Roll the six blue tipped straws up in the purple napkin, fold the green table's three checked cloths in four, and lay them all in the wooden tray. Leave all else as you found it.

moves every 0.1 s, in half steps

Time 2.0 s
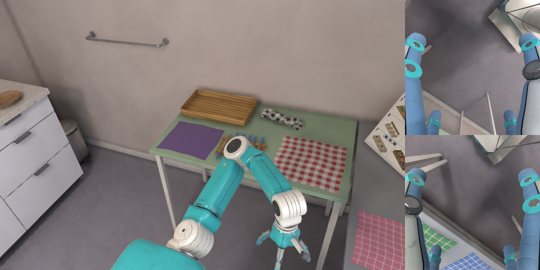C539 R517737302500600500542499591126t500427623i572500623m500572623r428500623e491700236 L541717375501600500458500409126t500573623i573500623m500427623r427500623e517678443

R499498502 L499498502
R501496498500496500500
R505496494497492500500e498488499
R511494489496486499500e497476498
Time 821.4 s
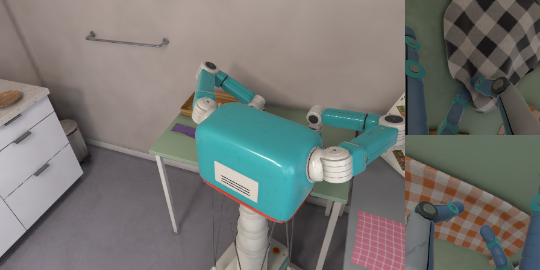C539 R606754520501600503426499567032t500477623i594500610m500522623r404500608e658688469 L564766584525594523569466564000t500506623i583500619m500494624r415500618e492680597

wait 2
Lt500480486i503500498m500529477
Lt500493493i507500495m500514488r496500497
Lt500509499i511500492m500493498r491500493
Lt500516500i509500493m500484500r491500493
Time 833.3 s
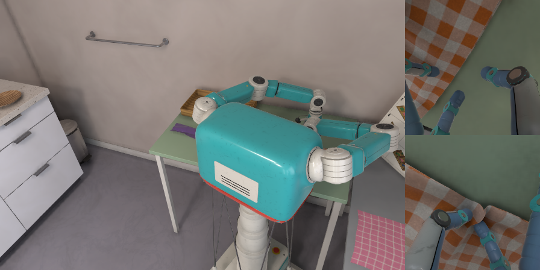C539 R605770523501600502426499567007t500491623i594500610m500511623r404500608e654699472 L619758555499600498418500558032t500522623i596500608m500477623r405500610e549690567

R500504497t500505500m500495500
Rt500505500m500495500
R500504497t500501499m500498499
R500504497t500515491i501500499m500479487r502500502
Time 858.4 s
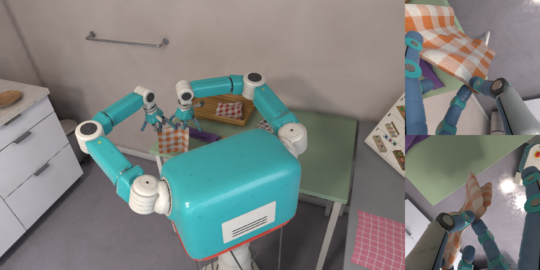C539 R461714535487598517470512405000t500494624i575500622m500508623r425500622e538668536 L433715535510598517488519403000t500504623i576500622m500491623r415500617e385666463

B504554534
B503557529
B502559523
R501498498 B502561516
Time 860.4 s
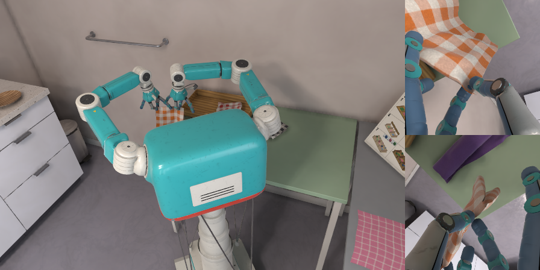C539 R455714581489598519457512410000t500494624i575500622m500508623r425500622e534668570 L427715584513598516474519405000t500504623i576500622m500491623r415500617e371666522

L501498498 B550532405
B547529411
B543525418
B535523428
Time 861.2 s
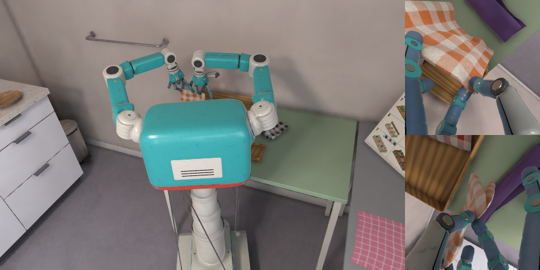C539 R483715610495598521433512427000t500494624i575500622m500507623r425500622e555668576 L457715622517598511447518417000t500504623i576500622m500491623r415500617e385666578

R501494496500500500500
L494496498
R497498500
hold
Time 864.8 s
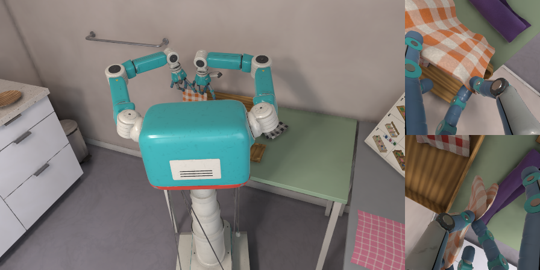C539 R484714609496598521432512428000t500494624i575500622m500507623r425500622e555668575 L458715621517598511446519418000t500504623i576500622m500491623r415500617e386666579

R502498504501500498500 L501498506501500498500
R503498512504500498500 L503498512504500498500
R504498521506500499500 L504498521506500499500
R506498528507500498500 L506498528507500498500
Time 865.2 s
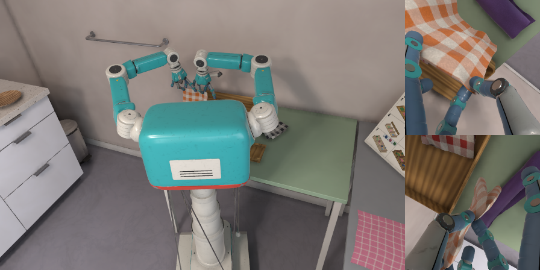C539 R485714612496597523432514428000t500494624i575500622m500507623r425500622e555668575 L459715624518598513446521418000t500504623i576500622m500491623r415500617e387666580

R507498533508500496500 L507498533508502496500
R506498538508500496500 L506498538508500496500
R508500539509502495500 L508498539510500497500
R509498537509502495500 L511498539511500496500
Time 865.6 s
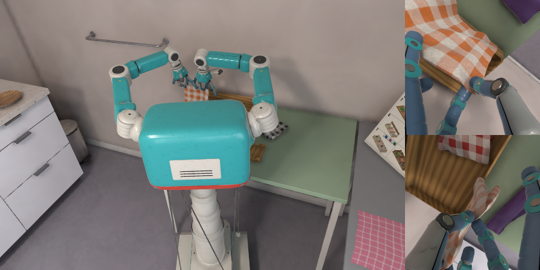C539 R487715621500596528432521430000t500494624i575500622m500507623r425500622e553668575 L460715633520596519446527420000t500504623i576500622m500491623r415500617e390668581

R509498537510500497500 L508498539511500496500
R507498536510500497500 L506498538510500497500
R508500539509500495500 L509498537508502496500
R508498539509500495500m500470476 L508498539509502495500
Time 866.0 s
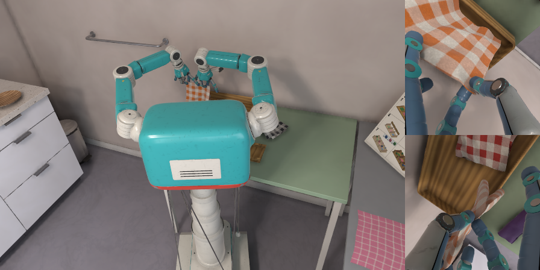C539 R489715630503594535433528431000t500494624i575500622m500507623r425500622e551669576 L463715642523594525447534422000t500504623i576500622m500491623r415500617e394670582

R508498539510500497500 L508500539511500496500
R507500536510500497500 L508500539510500497500
R507504536508500496500 L509500537510500497500e522506504
R509504537509502495500 L507502536511500496500m500532475e519506505
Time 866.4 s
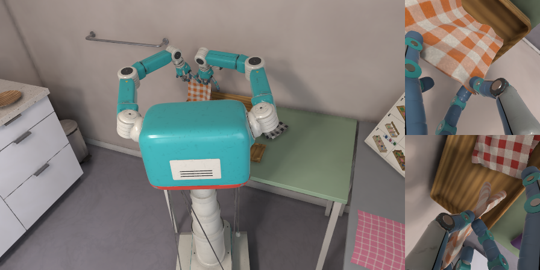C539 R491716639505591541434534433000t500494624i575500622m500507623r425500622e548670576 L465716651526591531448540425000t500504623i576500622m500490623r415500617e399672584

R509506535511502496500 L507506536509500495500e520508503
R509508535510500497500e489506501 L509510535508500496500e525516504
R509512535510500497500 L511512534510500497500e525516504
R510512533511500496500 L509514535511500496500
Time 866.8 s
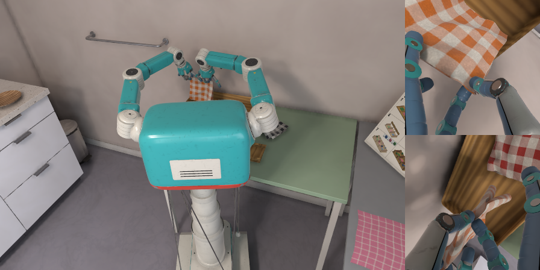C539 R493718647508588547434540436000t500494624i575500622m500507623r425500622e545672576 L467719659529588537449547428000t500504623i576500622m500490623r415500617e404675584

R510518530509500495500 L507516533511500496500
R510516533511500496500 L510514533511500496500
R510518533511500496500 L510516533509500495500
R508516532508500496500 L508518532508500496500
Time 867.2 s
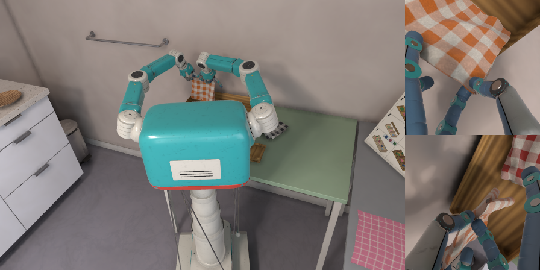C539 R495723655511584553436547439000t500494624i575500622m500507623r425500622e542676576 L469723667532584543451554432000t500504623i576500622m500490623r415500617e410679585

R508514529508500496500 L508516529510500497500
R508514526508500496500 L508512526510500497500
R507510521507500498500 L507508521507500498500
R503504512 L505504514504498498500
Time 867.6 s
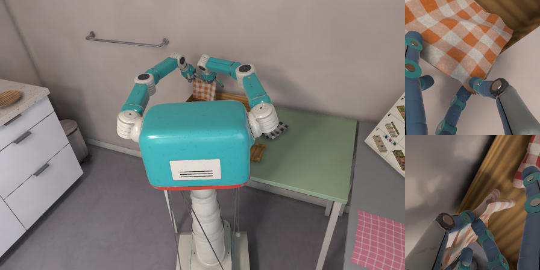C539 R497726661514581557437552442000t500494624i575500622m500507623r425500622e538679577 L471727673534581548452558435000t500504623i576500622m500490623r415500617e417683585

R504500505503500500500 L502502507
R500498500
hold
hold
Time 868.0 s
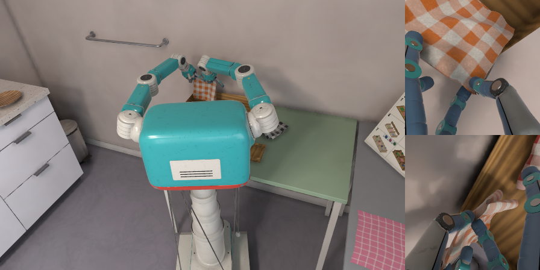C539 R497727662514580558437552442000t500494624i575500622m500507623r425500622e538680576 L471727674534581548452559435000t500504623i576500622m500490623r415500617e419684584

hold
hold
hold
hold
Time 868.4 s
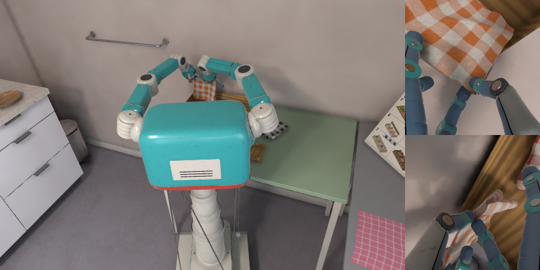C539 R497727662514580558437552442000t500494624i575500622m500507623r425500622e538680576 L471727674534581548453559435000t500504623i576500622m500490623r415500617e419684584

hold
hold
R503498500501500498500 L500496500503500500500
R503498502504500498500 L502498501504502498500
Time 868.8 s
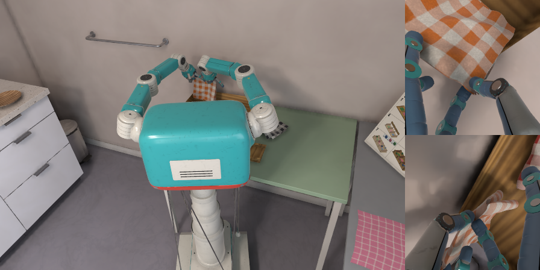C539 R498727662514580558437553443000t500494624i575500622m500507623r425500622e538680576 L471727675534580549453560435000t500504623i576500622m500490623r415500617e419684584

R503500502507500498500 L503500502505502496500
R506500505507500498500 L506498505508500496500
R507500508508500496500 L507498508508500496500
R507500508509500495500 L507500508509500495500
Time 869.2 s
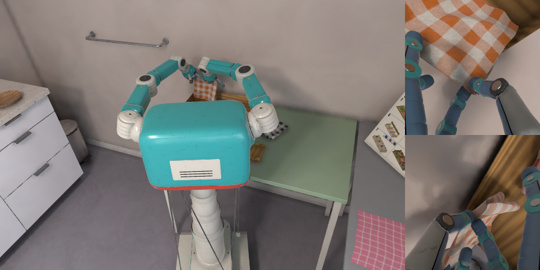C539 R499727664516577562439557445000t500494624i575500622m500507623r425500622e539680577 L472728676536577553454564438000t500504623i576500622m500490624r415500617e418685585

R507500508509500495500 L507502508511500496500
R507500508510500497500 L505502509511500496500
R507500508510498497500 L508500509511500496500
R508500509509500495500 L509500507511500496500
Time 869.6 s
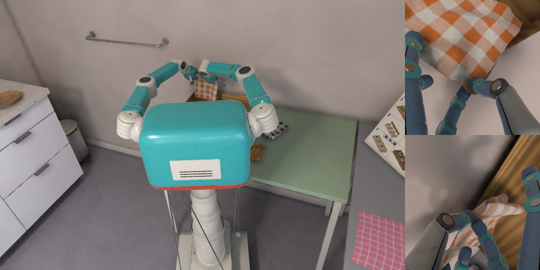C539 R500728666518572568441563449000t500494624i575500622m500507622r425500622e539681577 L474728679539571558456570444000t500504623i576500622m500490624r415500617e417687585

R507500508509500495500 L507500508509500495500
R505502506511500496500 L505500509509500495500
R508504506510500497500 L507504508508500496500
R508506506507500498500 L506506505507500498500
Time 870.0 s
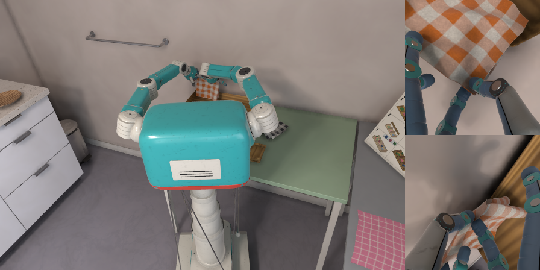C539 R502729669520566572443568454000t500494624i575500622m500507622r425500622e540682577 L476730681541566563459575448000t500504622i576500622m500490624r415500617e418690584

R505512504505500496500 L503512502507500498500
R500520500e491506498 L500518500
R498522496e494508498 L498522496
R496518492 L499520492
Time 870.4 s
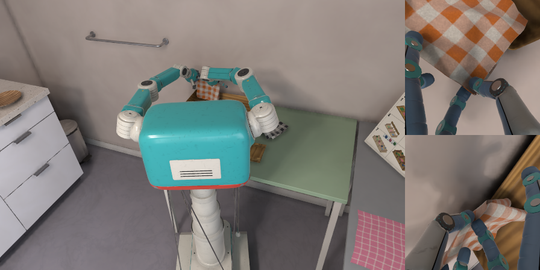C539 R502733669521564574444570456000t500494624i575500622m500507622r425500622e539684577 L476734681542564565460577451000t500504622i576500622m500490624r415500617e418692584

R493518482499500502500 L494516485499500502500
R492512478 L489512479
R491508475497500500500 L488510473497500500500
R490508474496500502500 L489510471494500501500
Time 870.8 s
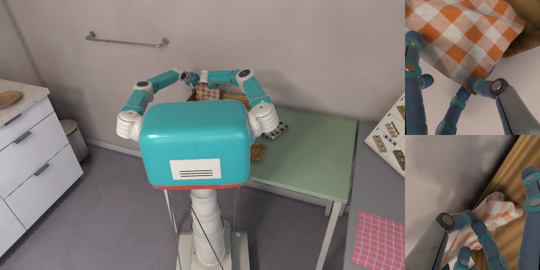C539 R501737665521565573444569455000t500494624i575500622m500507622r425500622e540685577 L474737678542565564459576450000t500504622i576500622m500490624r415500617e411693584

R488508473496500502500 L489508471496500502500
R491508473496500502500 L489508471496500502500e467490500
R488510473496500502500 L488510473496500502500
R488510473496500502500 L490510474496502502500
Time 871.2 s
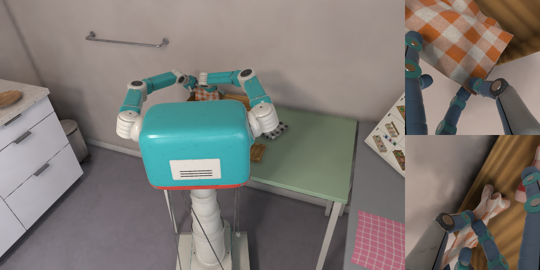C539 R498740660520568571442567452000t500494624i575500622m500507622r425500622e542685577 L472740672541567562458574447000t500504622i576500622m500490624r415500617e403691585

R490512474496500502500 L490512474496502502500
R490512474496500502500 L490510474496500502500
R490512474496500502500 L490512474495500504500
R491512475493500502500 L490512474493500502500
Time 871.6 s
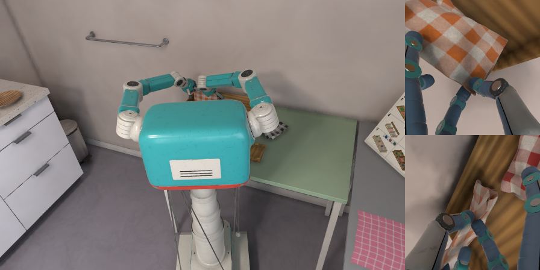C539 R496743655519570569442564451000t500494624i575500622m500507622r425500622e543686577 L470743667540569560457572445000t500504622i576500622m500490624r415500617e398691584

R490514477492500504500 L488514476493500502500
R490514477493500502500 L490514477492500504500
R490514474493500502500 L491514475492500504500
R491514475492500504500 L490514477493500502500
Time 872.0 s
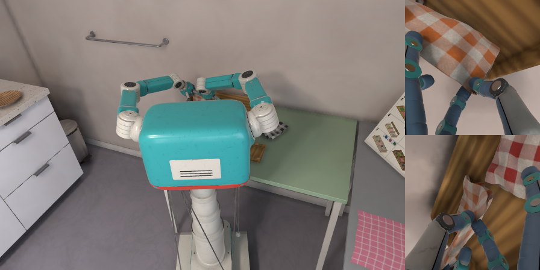C539 R494747650517574565440561447000t500494624i575500622m500507622r425500622e543687577 L467747662538574556455567441000t500504623i576500622m500490624r415500617e395692584

R490514477492500504500 L490514477492500504500
R490514480492500504500 L492514478492500504500
R492514478492500504500 L492514478492500504500
R492514478492500504500e500504500 L490514477491500505500
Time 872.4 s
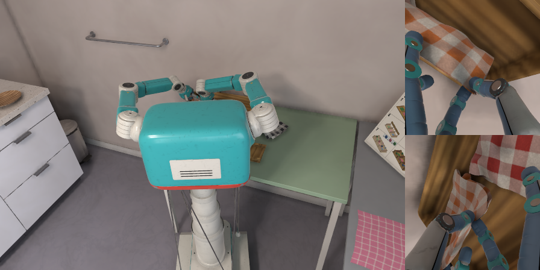C539 R491750645515578561438555444000t500494624i575500622m500507623r425500622e544689577 L465751658536578552454563438000t500504623i576500622m500490624r415500617e393692583

R492514478491500505500e497502500 L492514478489500504500e497494500
R490514480489500504500 L493514479490500503500
R492512481490500503500 L493512482492500504500
R493510482492500504500 L493512482492500504500
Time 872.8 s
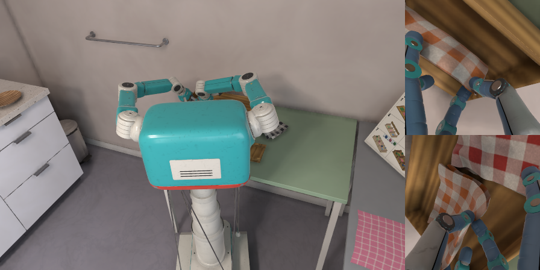C539 R489754641512583555437549440000t500494624i575500622m500507623r425500622e543690577 L463755653533582546452557433000t500504623i576500622m500490624r415500617e392692583

R495508486495500504500 L495506486493502502500
R497504490496500502500 L496504489496502502500
R498500493
hold
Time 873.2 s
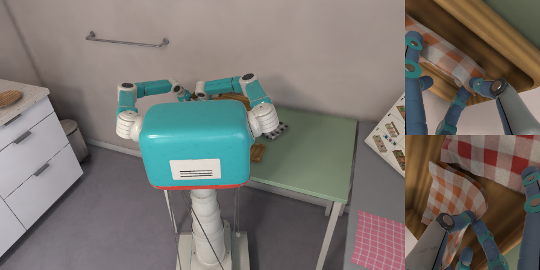C539 R488756639510585551436545438000t500494624i575500622m500507623r425500622e544691577 L462757651532585542450553431000t500504623i576500622m500490624r415500617e392692583

hold
hold
hold
hold
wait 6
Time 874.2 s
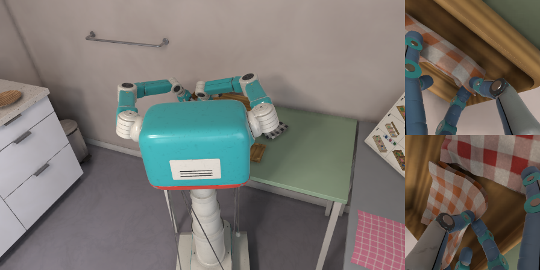C539 R488756639510585551436545438000t500494624i575500622m500507623r425500622e544691577 L462757651532585542450553431000t500504623i576500622m500490624r415500617e392692583

hold
hold
hold
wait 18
R500498497499500502500 L500498497499500502500
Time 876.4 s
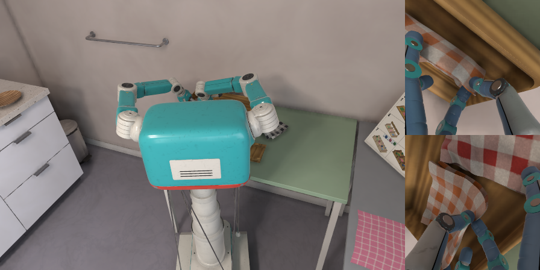C539 R488756639510585551436545438000t500494624i575500622m500507623r425500622e544691577 L462757651532585542450553431000t500504623i576500622m500490624r415500617e392692583

L500498497496500502500
R500498497496500502500 L501498496496500502500
R500498497493500502500 L501498496495500504500
R498498496493500502500 L498498496492498504500
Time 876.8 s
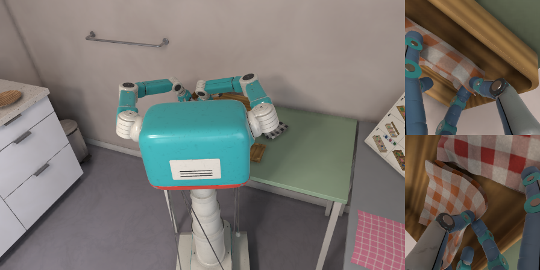C539 R488757638509587548435542436000t500494624i575500622m500507623r425500622e544691577 L462757650530587538449549429000t500504623i576500622m500490624r415500617e393692583

R499500494493500502500 L500498497493498502500
R501500496492502504500 L499498494493500502500
R500498497492502504500 L499498494492500504500
R498498496492500504500 L501498496492500504500
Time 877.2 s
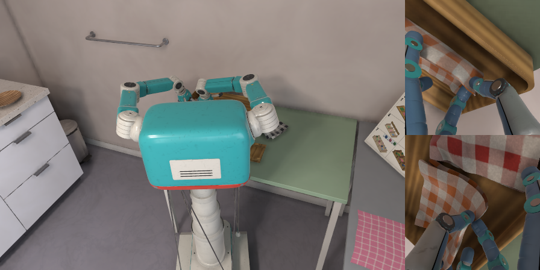C539 R488757638507590543434537435000t500494624i575500622m500507623r425500622e544692577 L461758650528590534449544426000t500504623i576500622m500490624r415500617e395692583

R499498494492500504500 L501498496492500504500
R501498496495500504500 L498498496494500505500
R500498497495500504500 L500498497495500504500
R498498496492500504500 L501498496493500502500
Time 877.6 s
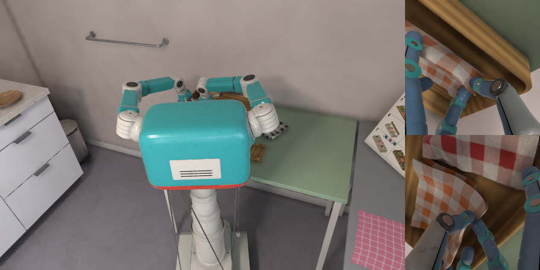C539 R488758637504592539433531433000t500494624i575500622m500507623r425500622e544692577 L461758649525592529447538424000t500504623i576500622m500490624r415500617e397692584

R498498496492500504500 L501498496492500504500
R501500496493500502500 L498498496492500504500
R499500494493500502500 L499500494492500504500
R498498496492500504500 L499500494492500504500
